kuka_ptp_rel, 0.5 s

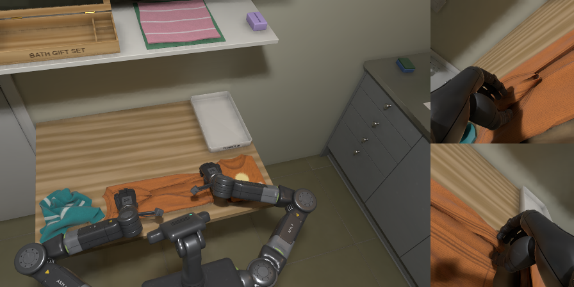R joints 108 54 -77 125 -132 82 -110, 580 -189 29, 25 -1 -97, 97 0 25, 25, tips 15 27 125, 21 67 125, 4 67 125, -13 67 122, -28 69 109. L joints 109 44 -78 133 41 -94 82, 540 123 36, 32 0 -95, -95 1 -32, 27, tips 15 -26 124, 21 -68 125, 4 -68 125, -13 -68 122, -27 -70 109. Torso joints 86. Base. Camera -161 124 1244, 58 -26 -77, -31 -95 9

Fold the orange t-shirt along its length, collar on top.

R: PTP_REL {A1 4.18, A2 -1.34, A3 2.70, A4 -2.99, A5 9.70, A6 4.26, A7 -3.56}
R: GRIP(32.8)
R: SET_thumb({thumb_x 0.9, thumb_y -2.5, thumb_z 0.0})
R: SET_index({index_x 0.0, index_y 4.0, index_z 0.0})
R: SET_middle({middle_x -0.1, middle_y 4.3, middle_z 0.0})
R: SET_ring({ring_x 0.0, ring_y 3.7, ring_z 0.0})
R: SET_little({little_x -0.1, little_y 2.7, little_z 0.0})
L: PTP_REL {A1 4.43, A2 -0.61, A3 3.15, A4 -3.75, A5 11.91, A6 -1.36, A7 -3.00}
L: GRIP(33.2)
L: SET_thumb({thumb_x -0.1, thumb_y 3.8, thumb_z -0.1})
L: SET_index({index_x 0.0, index_y -2.5, index_z 0.0})
L: SET_middle({middle_x 0.0, middle_y -3.0, middle_z 0.0})
L: SET_ring({ring_x 0.0, ring_y -2.5, ring_z 0.0})
L: SET_little({little_x -0.1, little_y -2.8, little_z 0.0})
